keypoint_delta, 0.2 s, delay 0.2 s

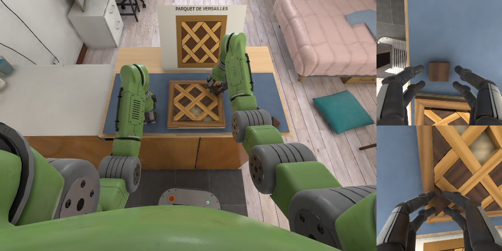R 135 683 524, -11 99 0, -99 -11 -1, 13, tips 18 -15 146, 18 13 146, -18 15 146, -18 -15 146. L -176 696 391, 0 100 0, -10 0 100, 59, tips 18 38 147, 18 -38 146, -18 -37 146, -18 37 147. Base. Head 5 64. Camera 750, 0 90 43, 100 0 0

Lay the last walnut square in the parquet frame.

R500506499488498501513501501t500508497i500487495m500487495r500513495 L500510500500500505501500496t500499500i500500500m500500500r500500500 B500500500
